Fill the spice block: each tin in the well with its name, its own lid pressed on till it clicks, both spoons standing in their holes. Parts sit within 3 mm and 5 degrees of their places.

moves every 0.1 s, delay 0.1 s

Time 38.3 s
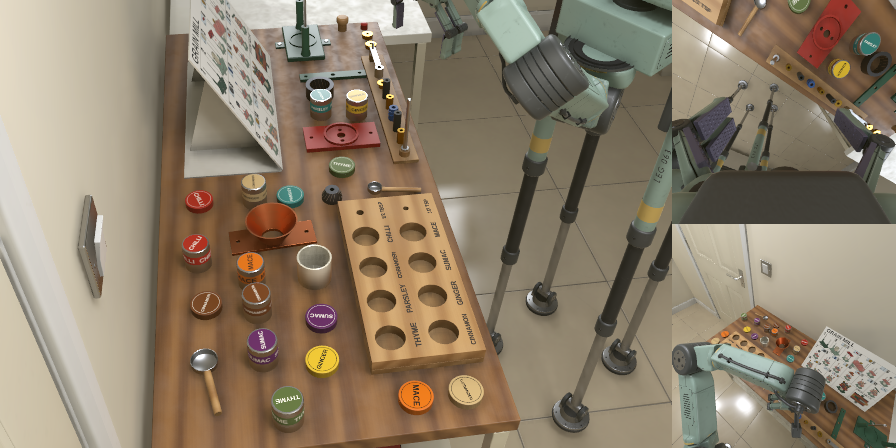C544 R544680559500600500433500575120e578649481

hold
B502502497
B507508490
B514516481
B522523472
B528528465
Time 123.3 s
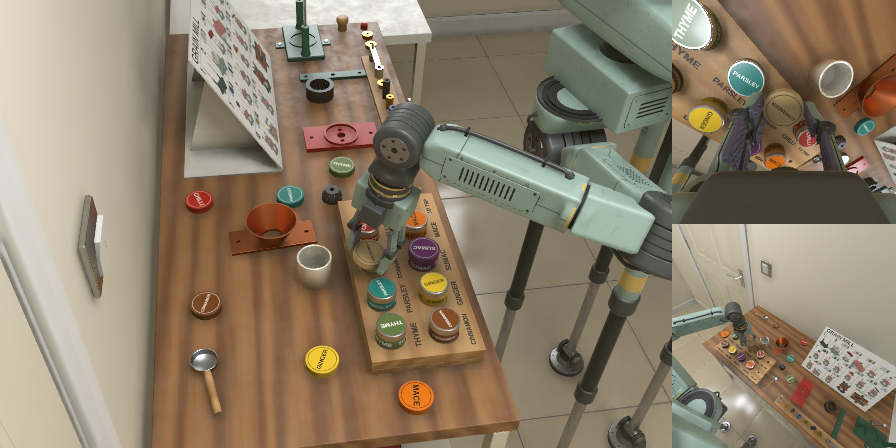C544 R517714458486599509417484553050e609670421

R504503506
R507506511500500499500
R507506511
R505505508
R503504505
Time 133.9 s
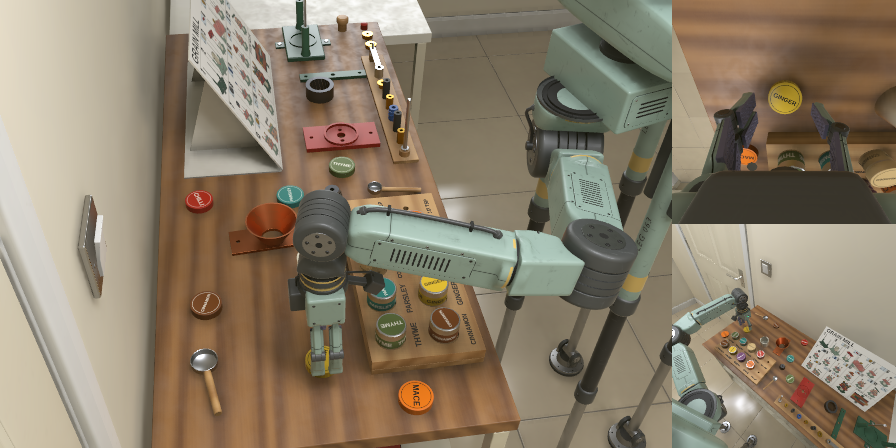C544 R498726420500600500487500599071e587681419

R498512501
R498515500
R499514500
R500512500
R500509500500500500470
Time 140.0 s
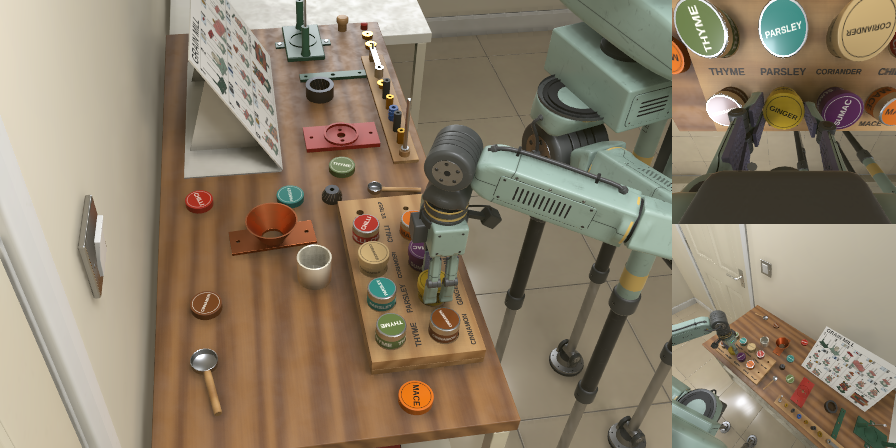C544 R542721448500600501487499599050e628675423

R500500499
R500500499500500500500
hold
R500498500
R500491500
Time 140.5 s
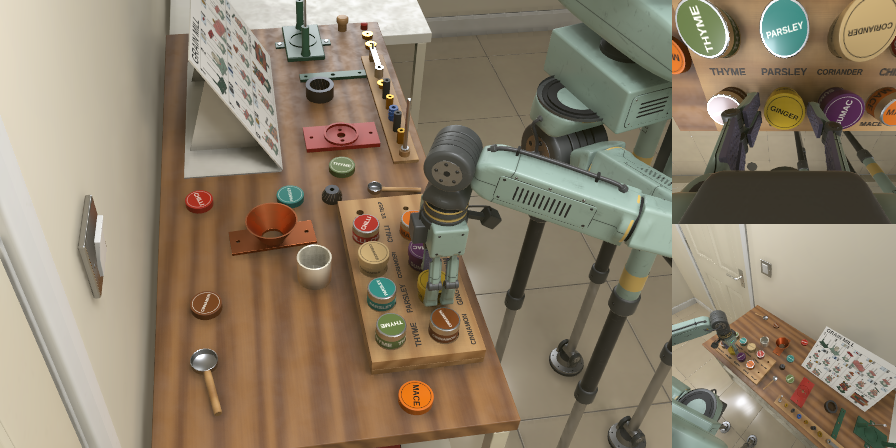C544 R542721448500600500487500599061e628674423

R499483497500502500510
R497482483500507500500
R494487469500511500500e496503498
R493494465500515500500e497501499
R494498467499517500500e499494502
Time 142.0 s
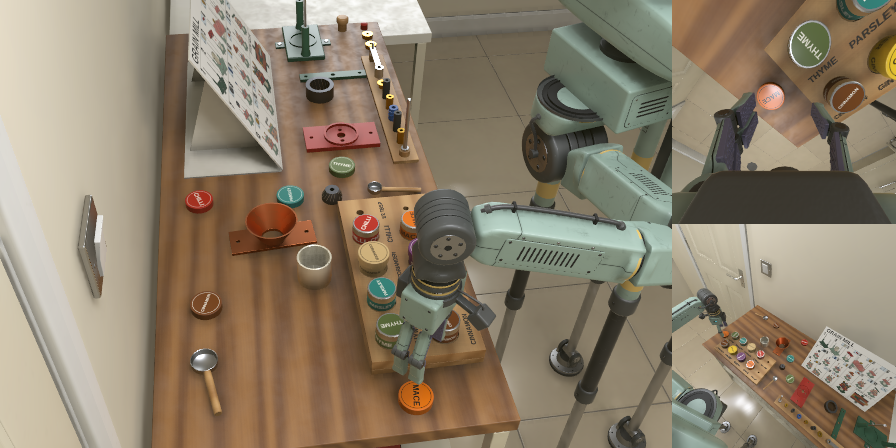C544 R534719408500600501563499578070e621679420

R497518487499506500500e498511497
R499514496e502507499
R500507500
hold
hold
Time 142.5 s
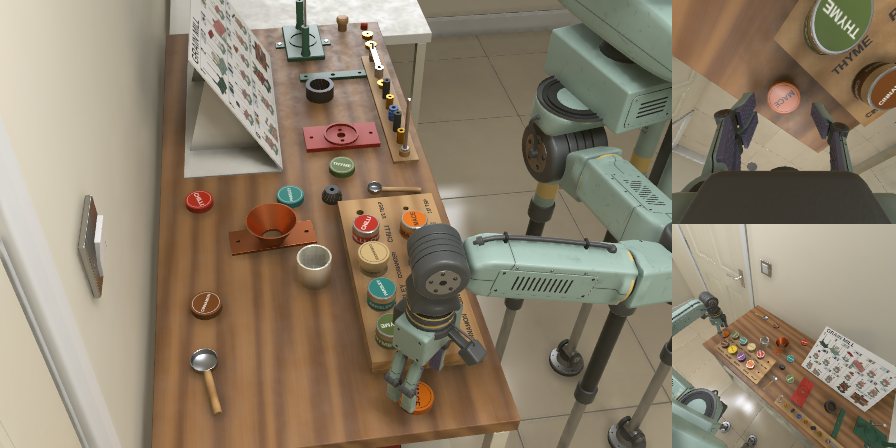C544 R533725404500600500567500574070e620682419

R500507501
R499513501499501500500
R499516500
R499516500
R500513500
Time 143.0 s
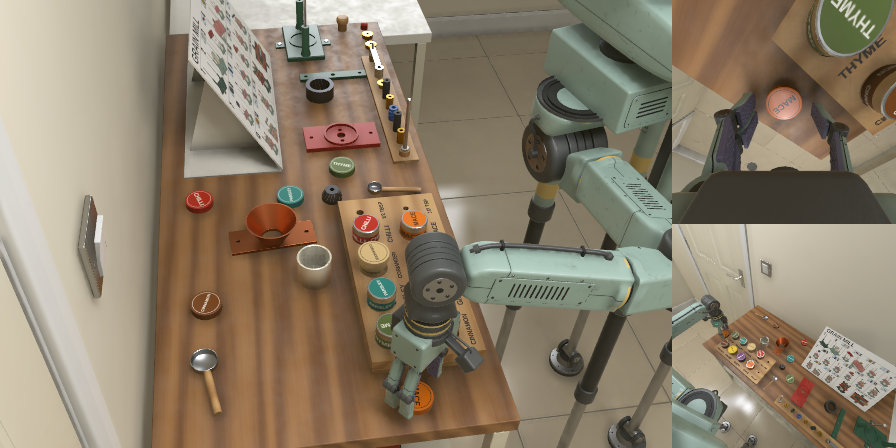C544 R532732405500600499568500574070e621686419

R500509500500500500470
R500505500
R500503500
hold
hold
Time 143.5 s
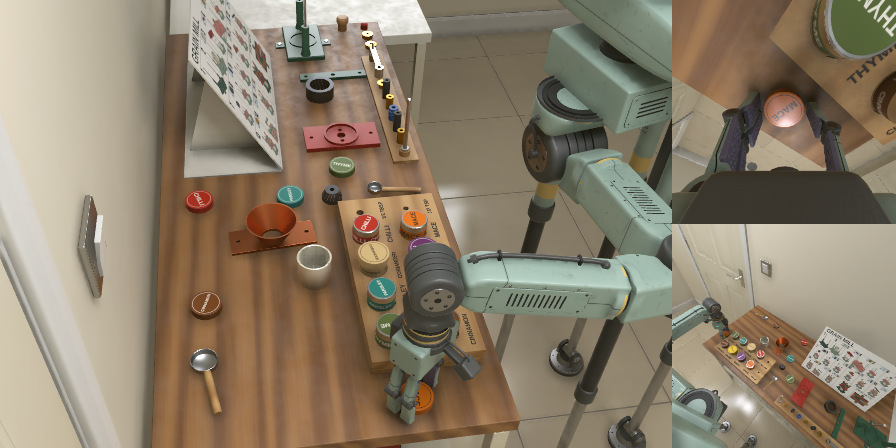C544 R532734404500600499568500574051e621687418

hold
hold
hold
R500491500e500493501
R500481501e499487502
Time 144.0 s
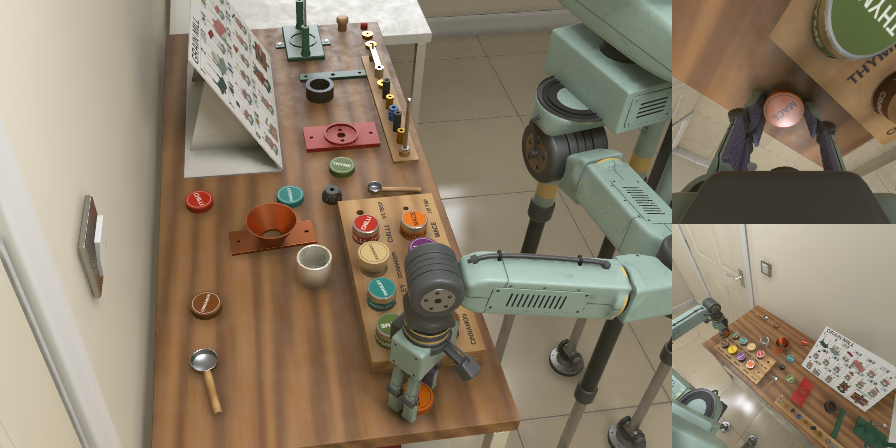C544 R532733404500600499568500574050e621686419

R500470506501500500500e498482503
R500463513
R500460523501500499500e497470507
R499461533502500498500e497463510
R499468541502500498500e496470509
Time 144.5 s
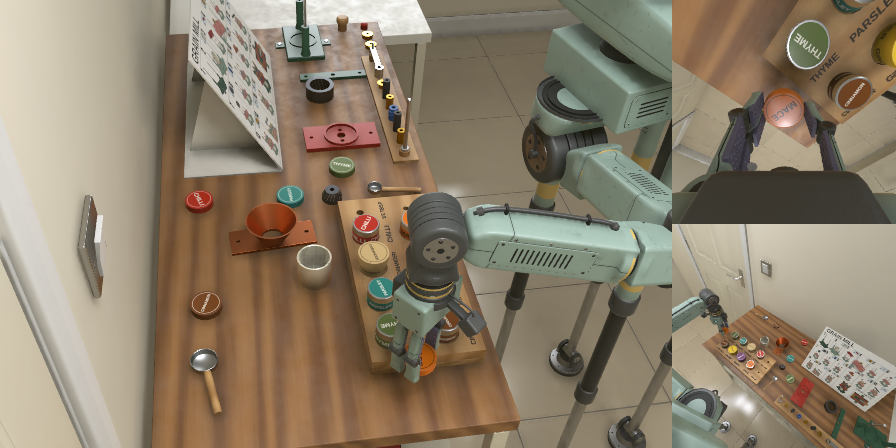C544 R532714414501600501568499574050e620672422

R499474547503500498500e496478507
R499480549503500498500e494486504
R499484551503500498500e490493501
R499488553504500497500e488493501
R499492552504499497500e488490502
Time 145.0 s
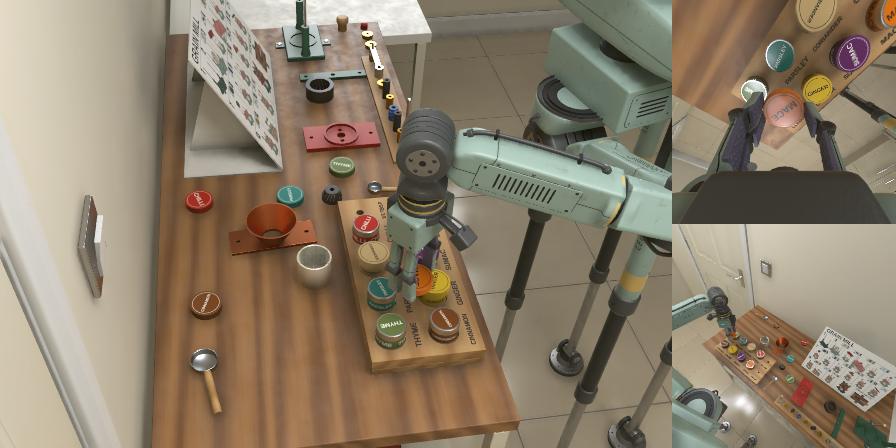C544 R532703441505600505567493573050e616664424

R499495554504500498500e487489503
R499497555504500498500e484491502
R499501556503500498500e479496500
R498505554503500498500e473505495
R499511551e470511493
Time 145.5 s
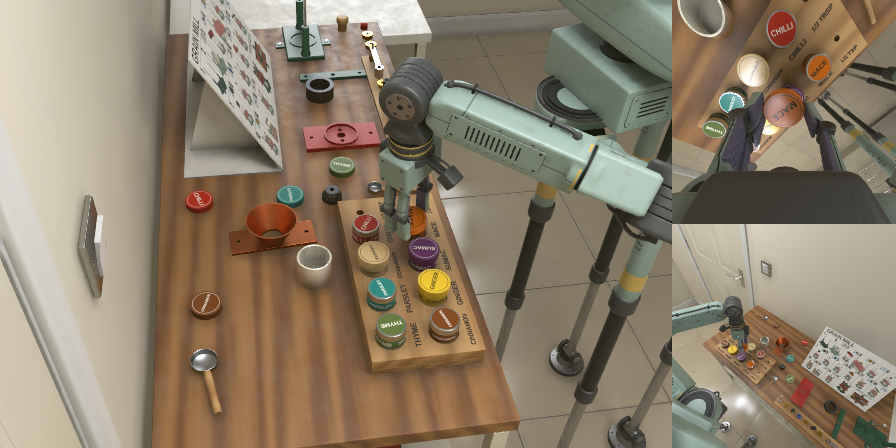C544 R532702471509599509567487573050e606661425

R499516546503500499500e469514493
R499521536e472519492
R499523524e480517494
R500520511e491511497
R500514504e498506498
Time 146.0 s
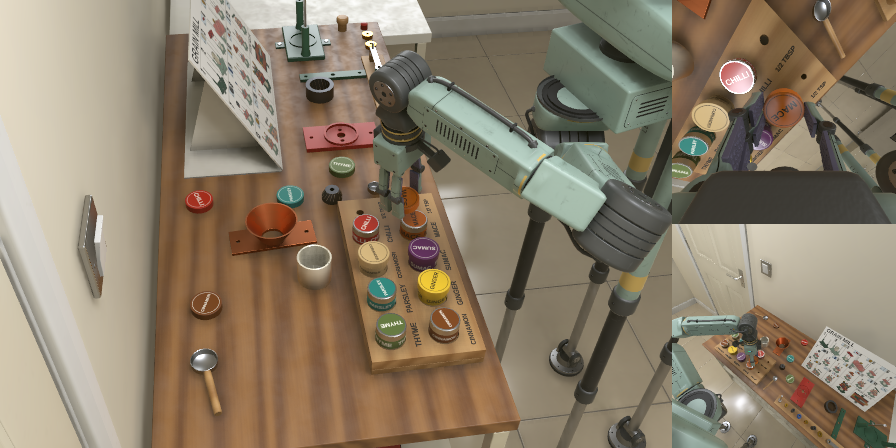C544 R532713487510599511567485573050e594668422

R500507501
hold
R500500499
R500500499500500499500
hold
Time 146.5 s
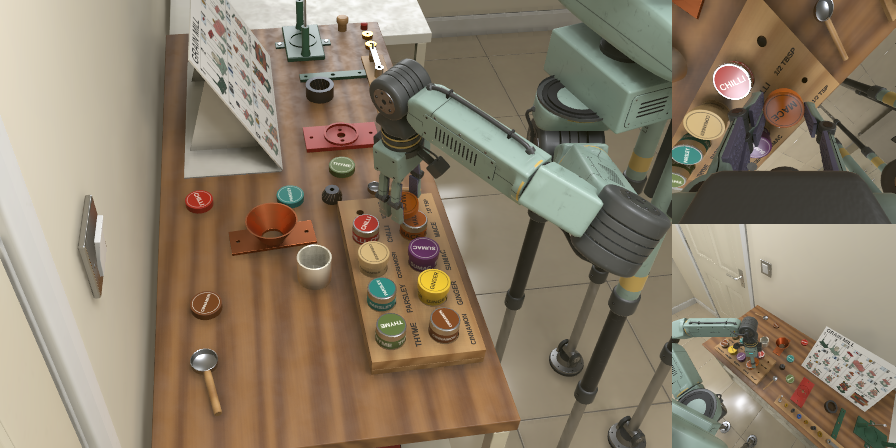C544 R532715487510599512567484573050e594668422

hold
R505501495
R510503491
R510504491
R508505493
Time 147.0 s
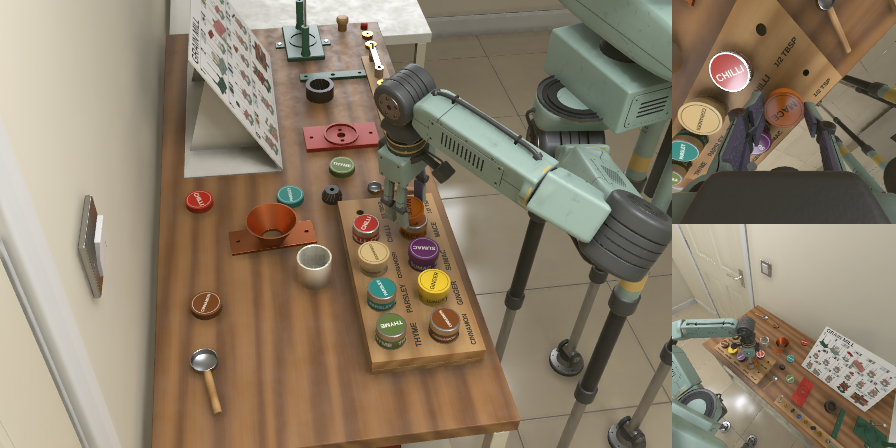C544 R535716484510599512567484573050e598671421

R504505496
R501504499
R500503500
R500503501
R501502502
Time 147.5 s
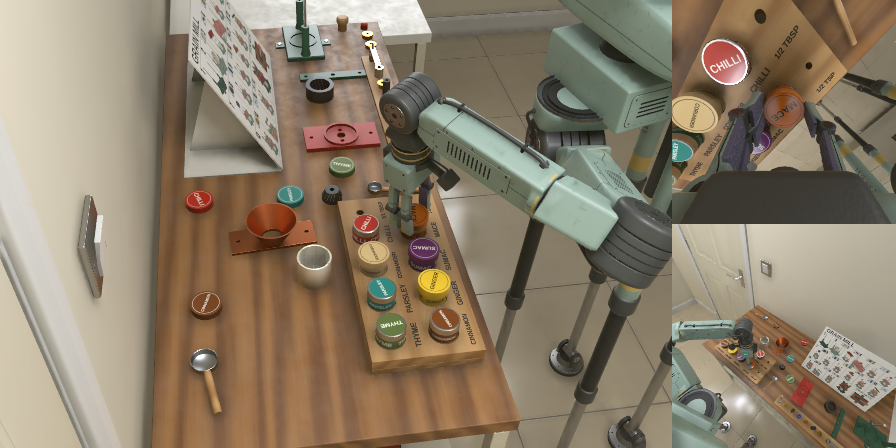C544 R536718483511599512567484573050e599672420

R502501502499499500500
R502501502497499502500
R501501501495500505500
R501502501494501506500e506490504
R501503501494500506500
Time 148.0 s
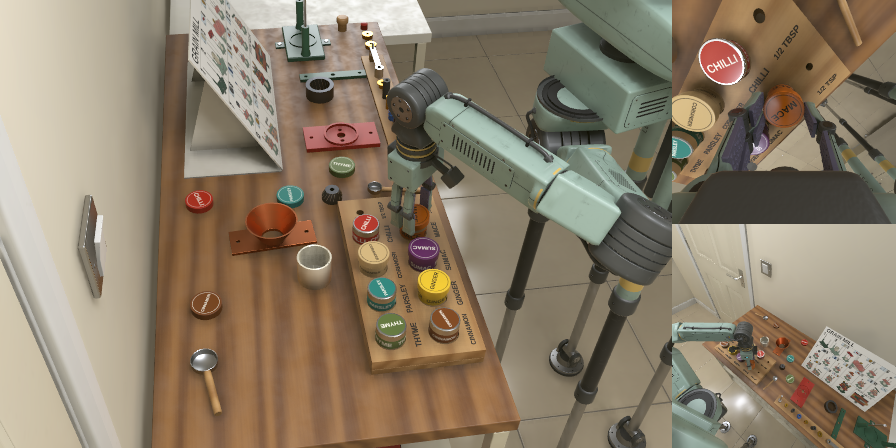C544 R537719484505600505567493574050e601669421

R500503500495500504500
R500502499497500502500
hold
R500500500
hold
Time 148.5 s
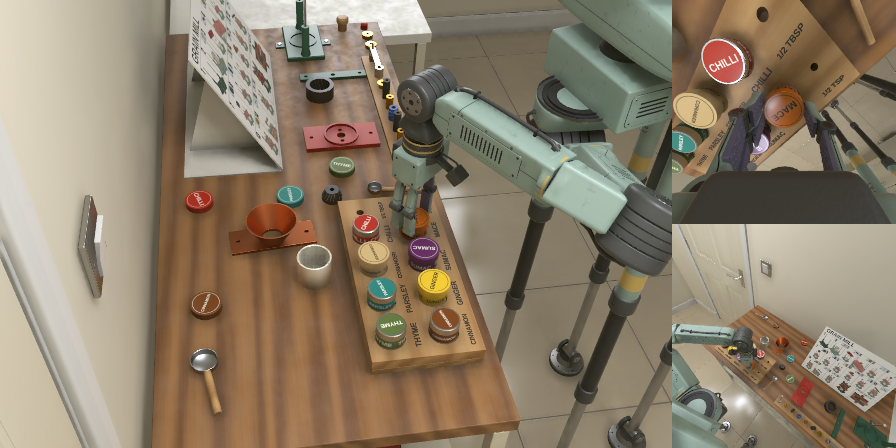C544 R537720484500600500567500574050e602668422

hold
R500503500
R500507500
R500508500
R500511500
hold
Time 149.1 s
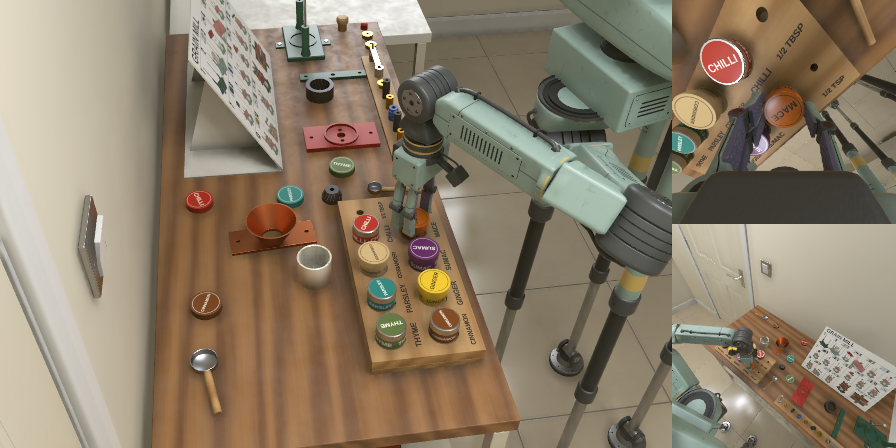C544 R537721484500600500567500574051e601668421

hold
hold
R500504499
R500501499500500500510
R500500500
hold
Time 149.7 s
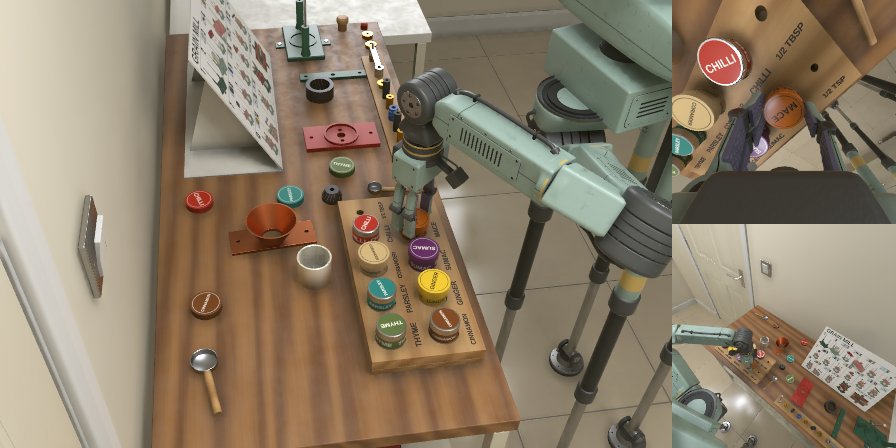C544 R537721484500600500567499574055e602669421

hold
R499499500
R499492500
R499485502500500500510
R494483512500499500500
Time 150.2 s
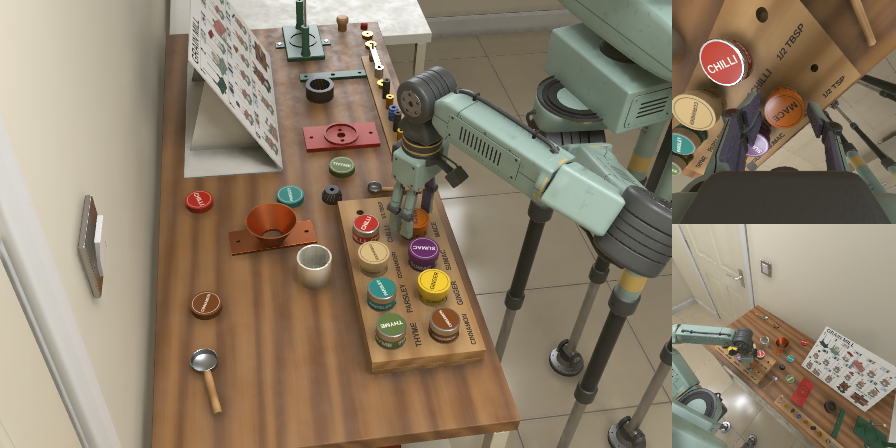C544 R537719484500600500567500574061e601667422

R486484523500497500500e469486507
R480488533500495500500e452491509
R476492539500494500500e441498511
R475495541500493500500e438502515
R475497542500491500500e440502519
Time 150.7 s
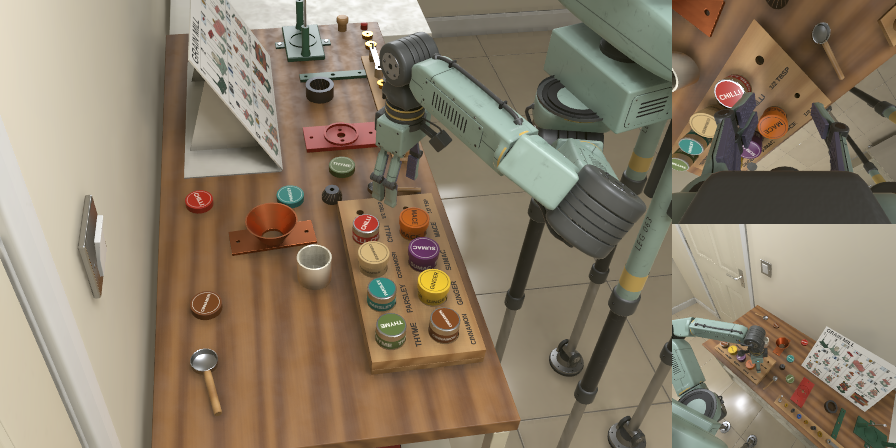C544 R528712500500600500561500579070e575663428

R475500542500490500500e443506521
R475502543501489500500e449500527
R475506542501490500500e454502529
R475509541500491501500e455507530
R477514539500493501500e462506529
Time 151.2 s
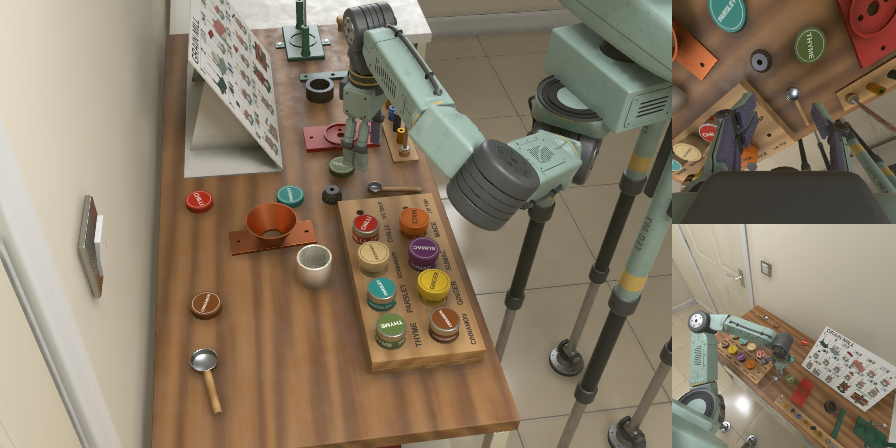C544 R514713524501600500545500589070e547665443

R481518533501495501500e473502525
R487521522501496501500
R492523513
R496519505
R498513501
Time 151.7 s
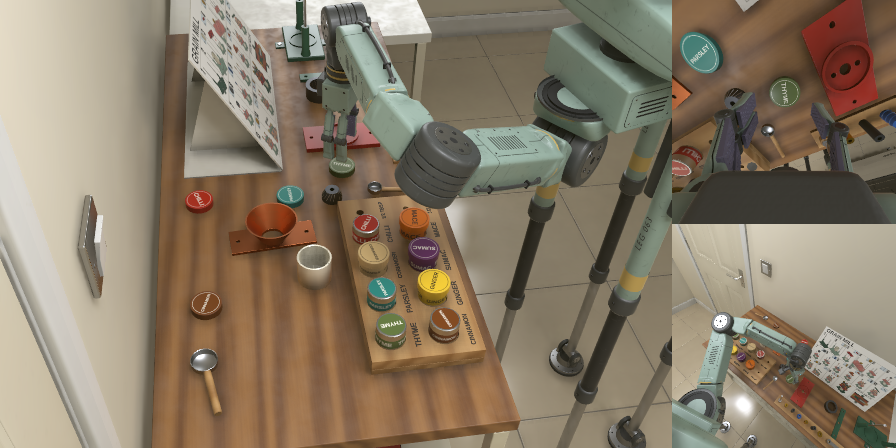C544 R507723537501600500538500592070e537668452

R500506499500499500500
hold
hold
R500506499501501501500
R500513499
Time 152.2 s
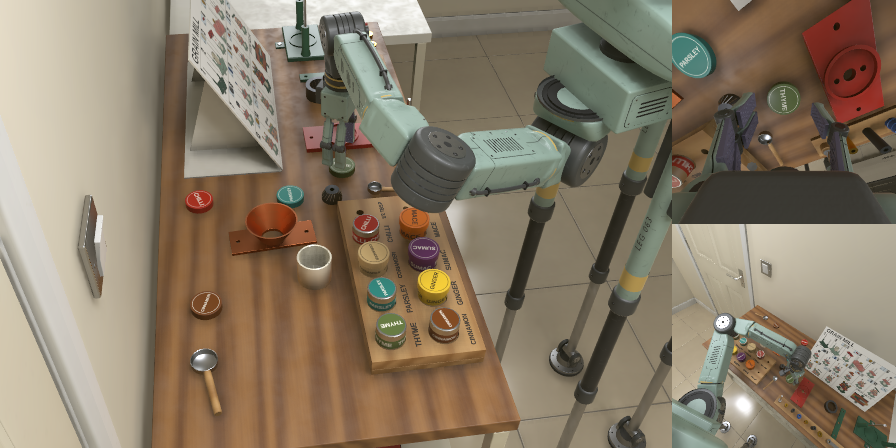C544 R506726537501600500538500593070e537669451

R500516499
R500515500e499503499
R500512500
R500509500500500501470
R500506500
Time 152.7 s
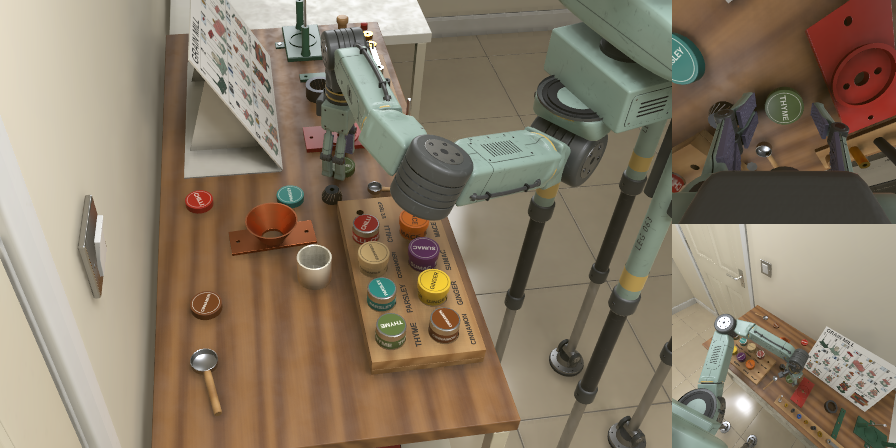C544 R506733537500600501538500592070e536672451

R500503500500500500500
R500501500
hold
hold
hold
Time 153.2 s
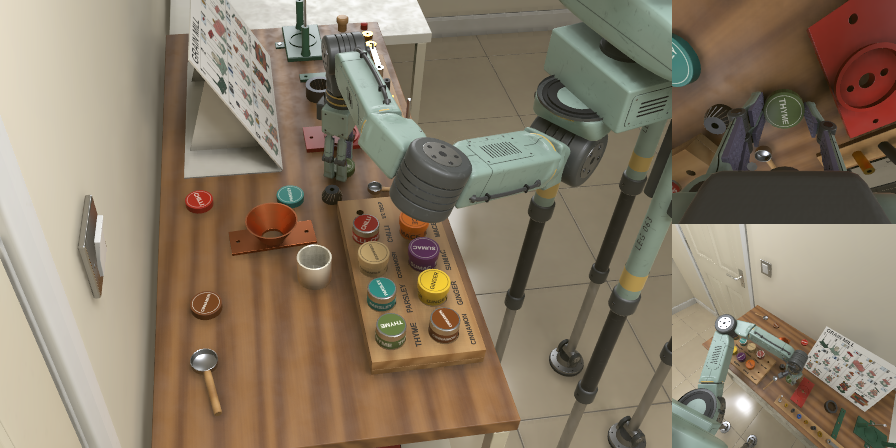C544 R506735537500600501538500592051e536672451

hold
R500491499
R501482497
R502476487
R503474476
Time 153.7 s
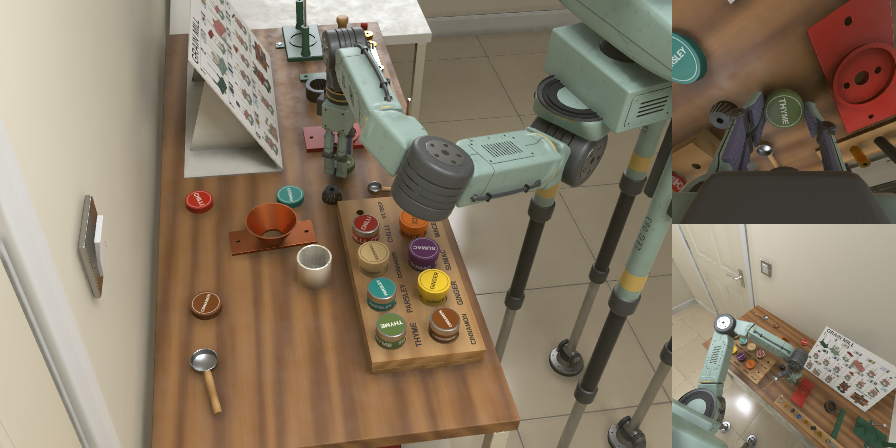C544 R507729536499600501538500592051e538670449

R504474465501500499500e528495475
R505477457e534498471
R505480452501500499500e537503470
R506483452501500499500e536506473
R506484450502500499500e536509475
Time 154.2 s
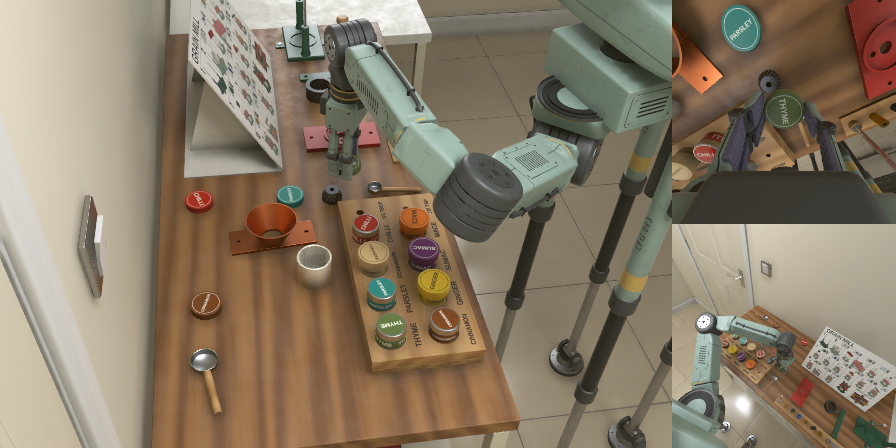C544 R509717514500600503538497592051e557670433

R506486451502500499500e535510478
R506488449502500498500e535511480
R506489449502500498500e539502484
R505490449e540495488
R506491450501500499500e536497491
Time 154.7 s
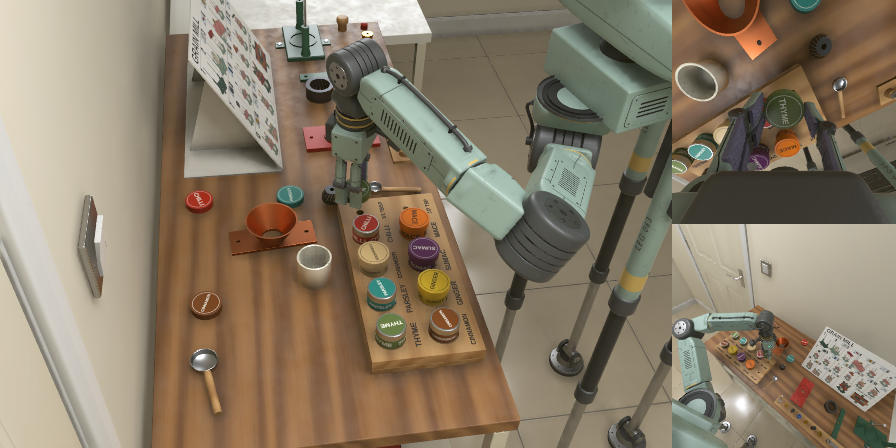C544 R512709486502600508538492592051e577673423

R506492449502500499500e537493494
R506493449502500499500e533495496
R506494449502500499500e526501496
R505496449502500499500e525495499
R505498449e522492501
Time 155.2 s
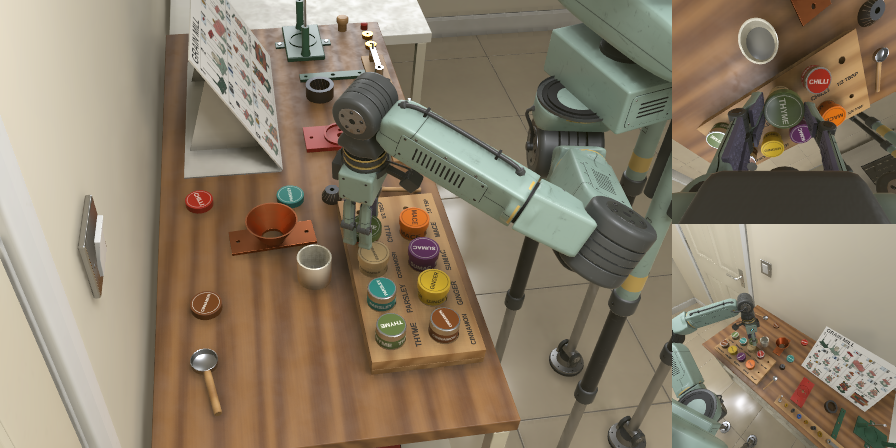C544 R515705458504599513538487592051e595672420

R506500450500500499500e516501499
R506504452e514499500
R505509454500500499500e513494502
R504513464e509500500
R503517476500500500500e505509497
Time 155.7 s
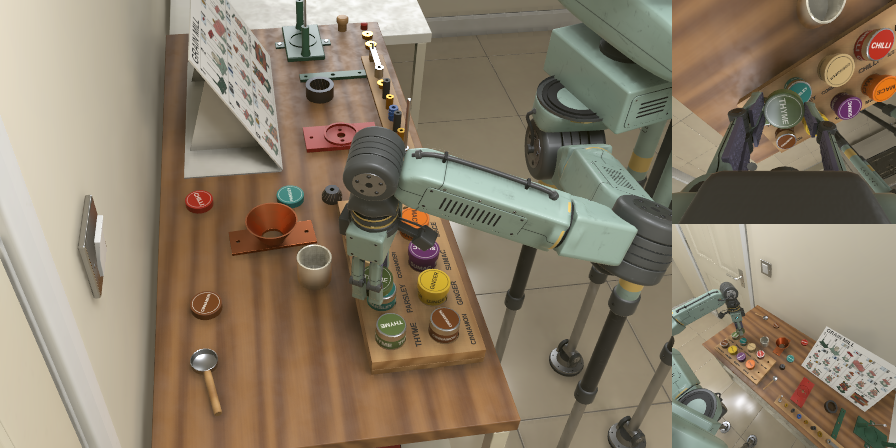C544 R518707432506599514538484591051e602671420

R501517488e503509497
R500513496
R499507500
hold
R500500501
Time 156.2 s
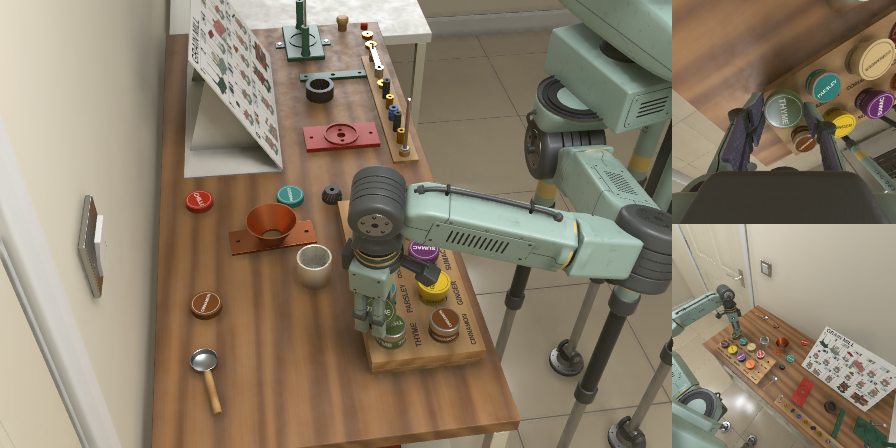C544 R518714427506599514538485591051e603674419

hold
hold
hold
R506503499500499500500
R512506497
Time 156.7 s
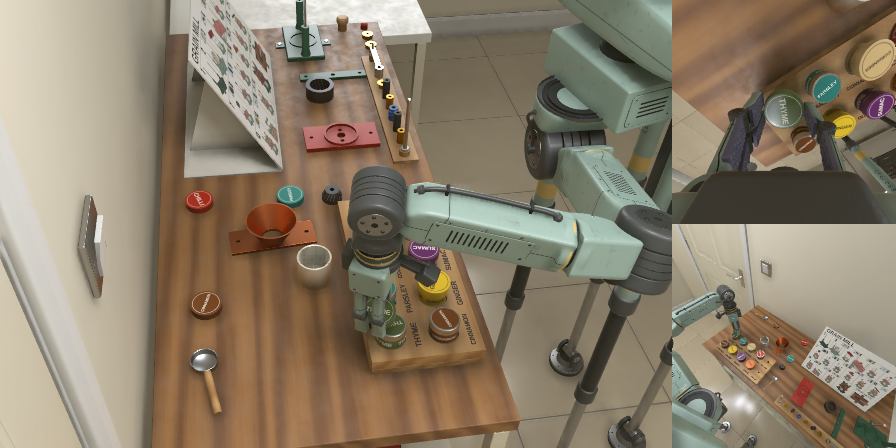C544 R519715427506599514537485591051e604675419

R512506496
R509504497
R504504499
R501504499
R500504499
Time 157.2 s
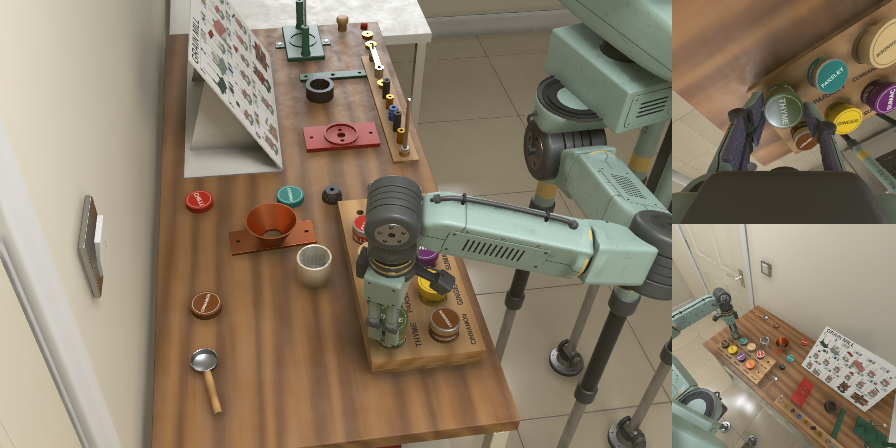C544 R523717426506599514537485592051e608677419

R500503500
R501502502
R502501503
R501501503497500501500
R500501502494500503500
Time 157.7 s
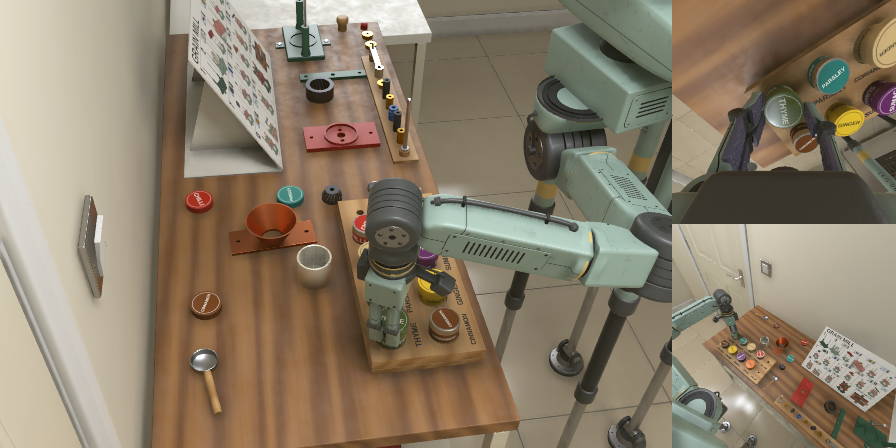C544 R524718427505599512537487592051e609677419

R500502502492500504500e509493503
R501502501492500503500
R501503500495500502500
R499502500497500502500
R499501500
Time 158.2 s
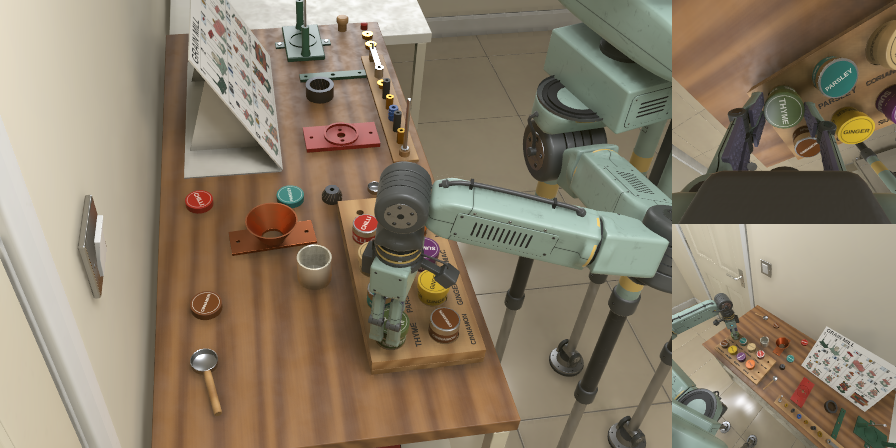C544 R524720427500600501538499593051e613675420

hold
hold
R500504500
R500507500
R500508500
R500511500
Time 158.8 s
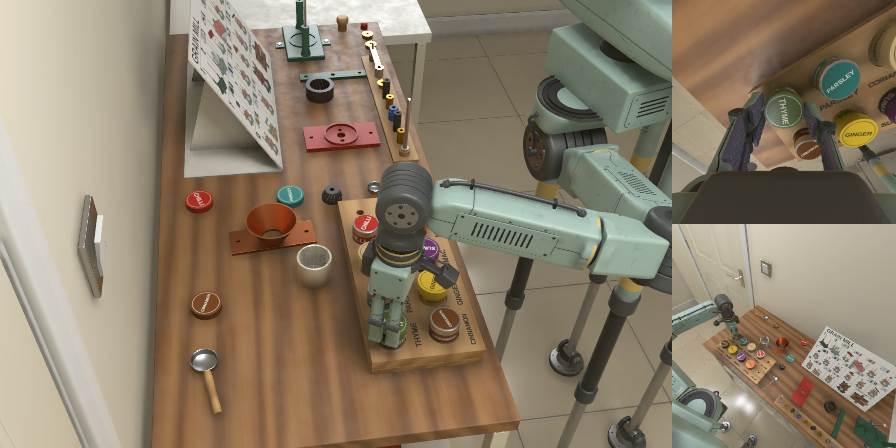C544 R524720427499600500538500593051e613676420

hold
hold
R500509500
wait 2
R500504500
R500501500500500499510
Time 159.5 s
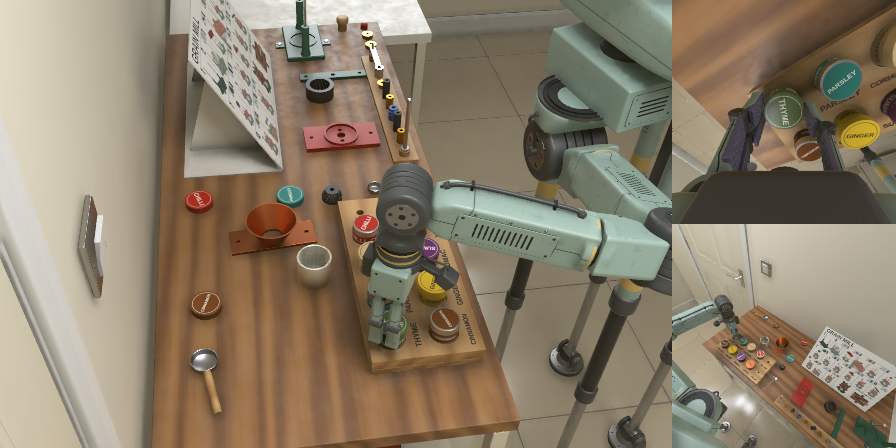C544 R524721427499600500538500593050e613676419

R500500500
hold
hold
R500498500
R500491500
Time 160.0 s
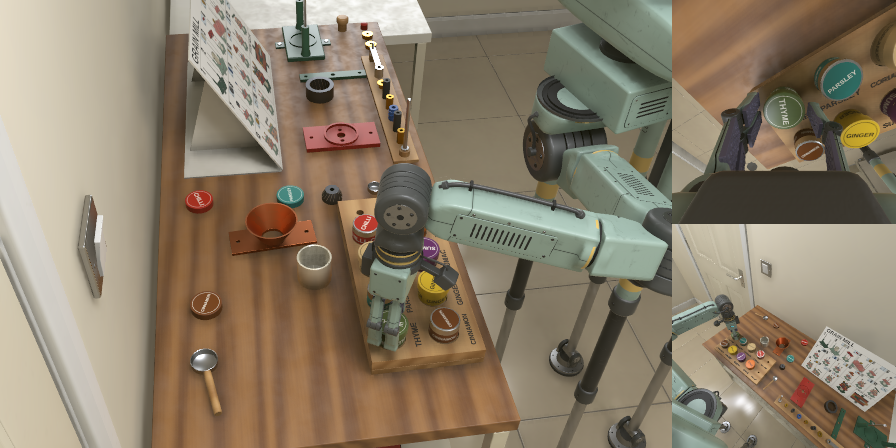C544 R524721427500600500538500593061e613676420

R498484501500500500510e497489503
R486480504500498500500e485485503
R473479507500496500500e471486502
R461484510500495500500e460487503
R454490512500493500500e454488505
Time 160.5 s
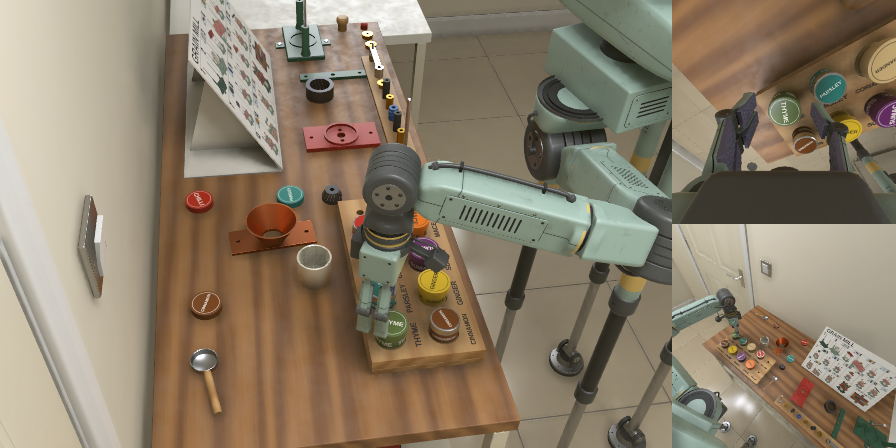C544 R516711429500600500534500594071e601669421

R450494514500491500500e451491507
R450497514500489500500e451494509
R450500514500488501500e452496511
R450502513500487501500e453498514
R449504514499486501500e452500517
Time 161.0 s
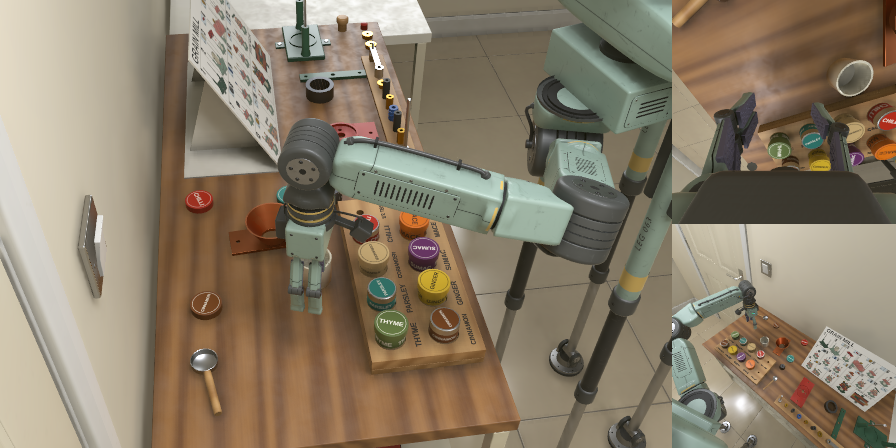C544 R489709437501600501516499599071e574666427

R450506514499487501500e452503519
R450508513499488501500e453505521
R450511513500489501500e453508524
R454516512500491501500e458512524
R459520510499493501500e462514524
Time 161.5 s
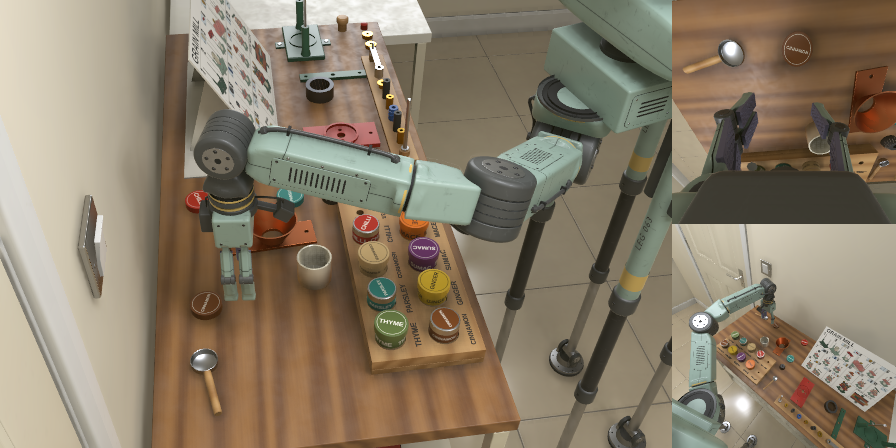C544 R462713445501600501493499600071e548669440

R469523508499495501500e472513518
R481524504499497501500
R491521501
R497516500
R500507500
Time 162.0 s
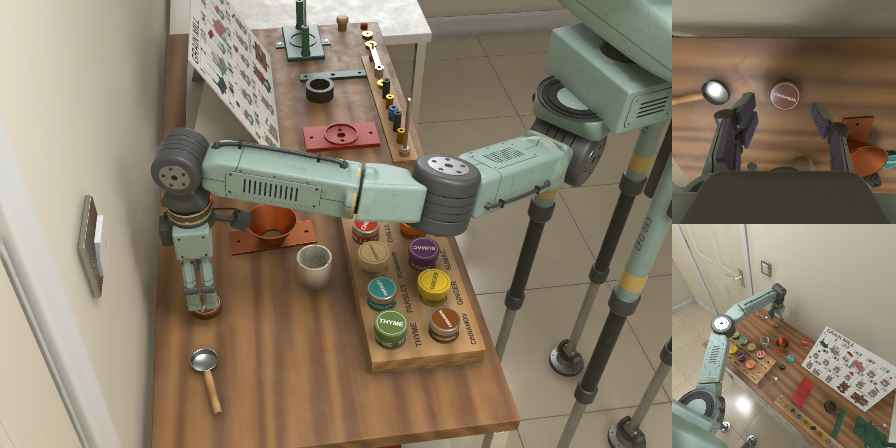C544 R450724448500600500487500599071e540676445

hold
hold
R499507501
R499513501501500500500
R500517501
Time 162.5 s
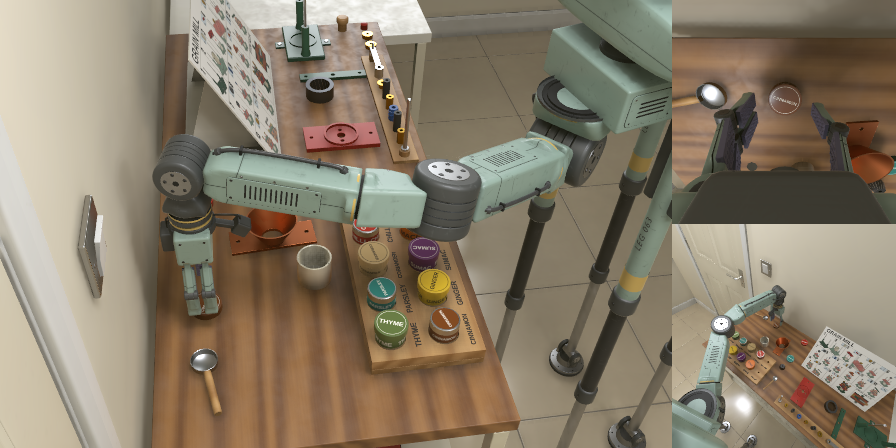C544 R450727448500600500487500599071e540677444

R500516500
R500512500
R500509500500500500470
R500506500
hold
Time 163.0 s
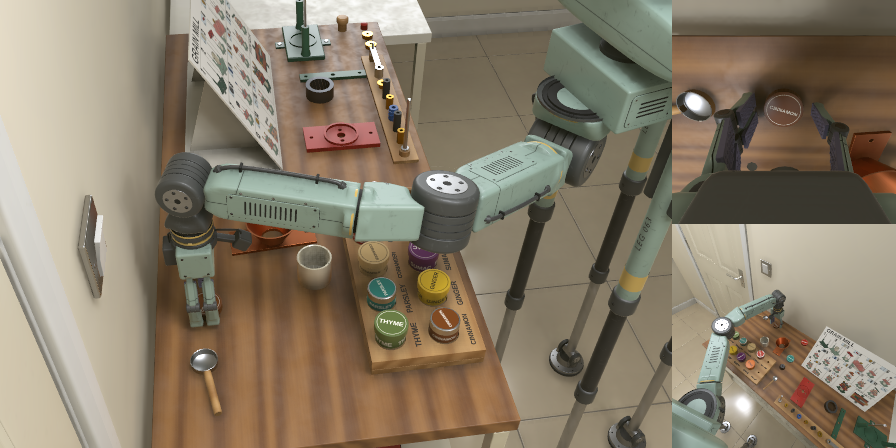C544 R450734448500600501487499599068e540681443

R501501500
hold
R500500500
hold
hold
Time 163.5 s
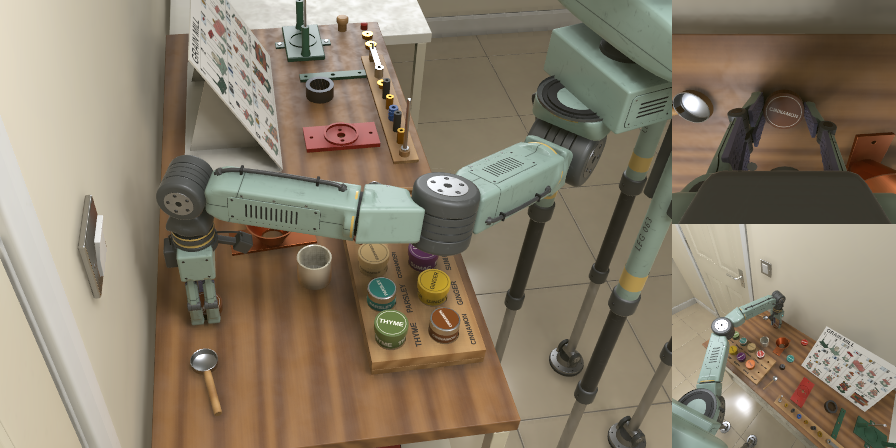C544 R450735448500600501487499599051e540681443

hold
R501491500
R503481499e502488502
R513473497e511483495
R525470494501500500500e523482486
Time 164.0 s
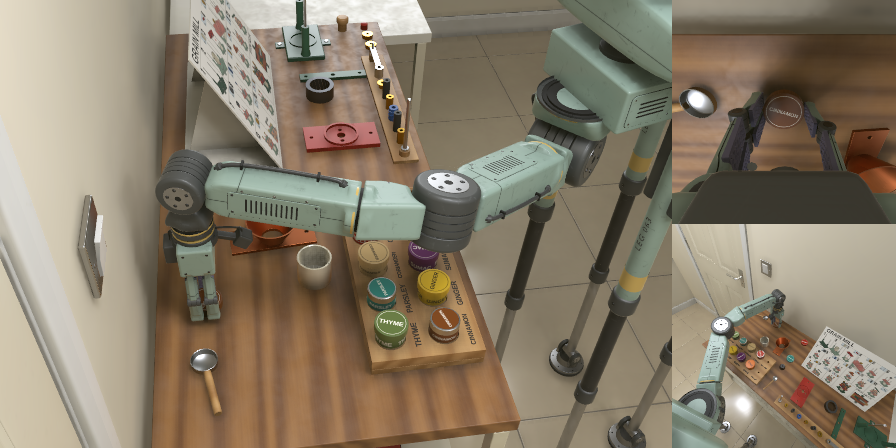C544 R451729448500600501487499599050e542677442

R536470492e533481480
R543475491502500500500e541484477
R549478490503500500500e546486476
R551480489504500499500e547488479
R551483489504500499500e547491482
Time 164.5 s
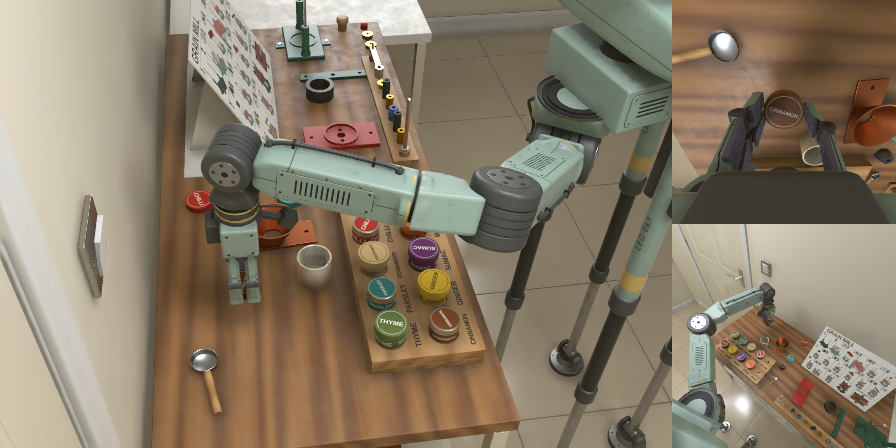C544 R473715443498600503487497599050e565668430

R551485489503500499500e549493485
R553487488504500500500e551497486
R553488488504500500500e551499489
R552490489504500499500e549501492
R552492489504500499500e549503495
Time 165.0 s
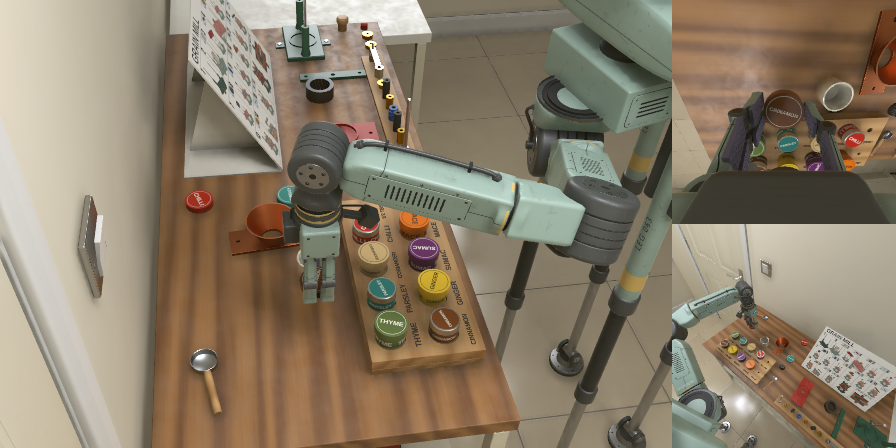C544 R501707437498600509487491599050e593666423

R553495488e551505497
R553497488503500500500e550507500
R551501489e549509502
R549507489502500499500e546512504
R539514491502500499500e537513504
